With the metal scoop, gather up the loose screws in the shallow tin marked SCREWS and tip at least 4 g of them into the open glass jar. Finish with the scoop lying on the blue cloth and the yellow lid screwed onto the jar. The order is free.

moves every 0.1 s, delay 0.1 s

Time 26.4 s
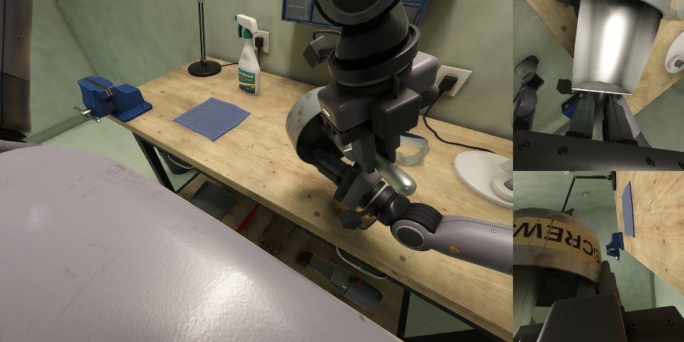C548 R528575330434496575499600504008e605540243 L539552300541591502589459522017e448483315

hold
hold
hold
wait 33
R500500501 L500501499506500501500
R499499502 L500504497512500502500
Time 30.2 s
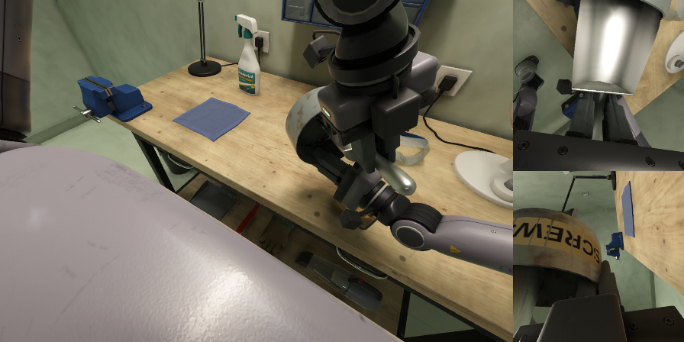C548 R528575330434496575499600504008e605540243 L539552300541591503589459522017e448483315

R499499502500500499500 L501506496515501503500
R499500501499500499500 L501507496514501503500
R499501502498500499500 L501505497512501502500
R498501504497500499500 L500502497510501501500
R497500507497500499500 L500495495
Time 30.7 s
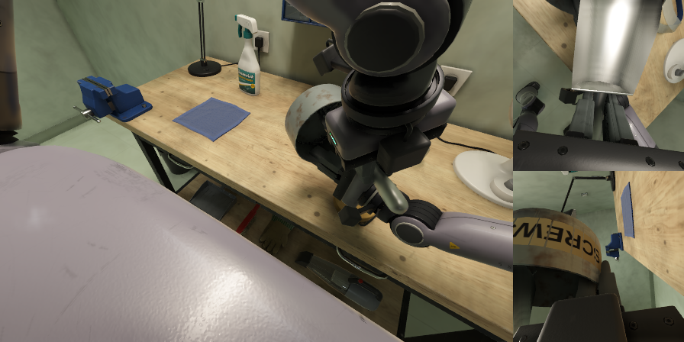C548 R528575331434497575499600503008e605539244 L539555298536591522591460514017e456476306

R496500510497500499500 L500491494
R497500507 L500493496
R499499503
hold
hold
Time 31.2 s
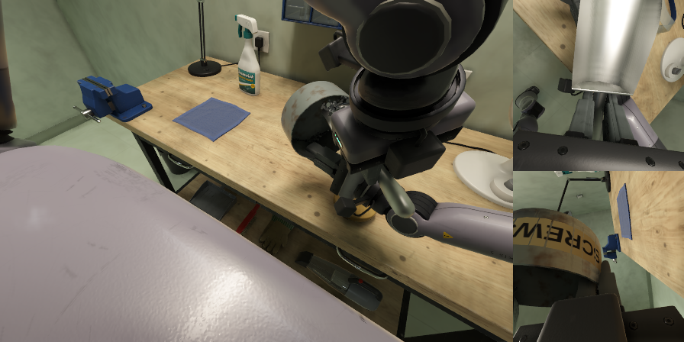C548 R526575334434501575501600499008e603538246 L539553296536589526591460512017e456474303

hold
hold
hold
hold
hold
